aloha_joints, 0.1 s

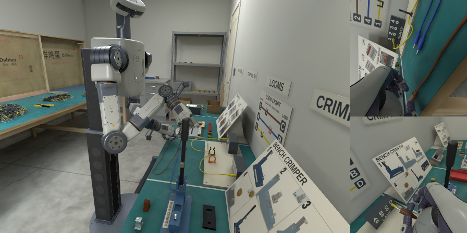R joints 5 12 -38 133 -41 -104 111, 463 -156 1033, 67 18 -72, 26 -97 0, 0, tips 18 35 106, 19 56 108, 7 45 62, -11 44 56, -22 42 51. L joints -22 16 -50 112 -65 -82 48, 287 152 811, 16 58 -80, -98 3 -18, 10, tips 18 -29 107, 18 -66 108, 7 -43 74, -10 -40 66, -21 -40 59. Torso joints 813. Base. Camera 476 -953 1333, -15 94 -31, 99 17 4
[-0.385, 0.288, -0.870, 1.954, -1.132, -1.432, 0.830, 0.11, 0.018, -0.029, 0.107, 0.018, -0.066, 0.108, 0.007, -0.043, 0.074, -0.010, -0.040, 0.066, -0.021, -0.040, 0.059, 0.080, 0.211, -0.662, 2.317, -0.709, -1.811, 1.943, 0.00, 0.018, 0.035, 0.106, 0.019, 0.056, 0.108, 0.007, 0.045, 0.062, -0.011, 0.044, 0.056, -0.022, 0.042, 0.051, 0.813, 0.000, 0.000, 0.000]

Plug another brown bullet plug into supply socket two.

[-0.388, 0.288, -0.870, 1.933, -1.136, -1.423, 0.851, 0.11, 0.018, -0.028, 0.107, 0.017, -0.066, 0.109, 0.007, -0.043, 0.074, -0.010, -0.040, 0.065, -0.021, -0.040, 0.060, 0.080, 0.210, -0.663, 2.318, -0.710, -1.812, 1.943, 0.00, 0.019, 0.042, 0.103, 0.020, 0.048, 0.103, 0.007, 0.045, 0.062, -0.011, 0.044, 0.055, -0.022, 0.042, 0.052, 0.813, 0.000, 0.000, 0.000]
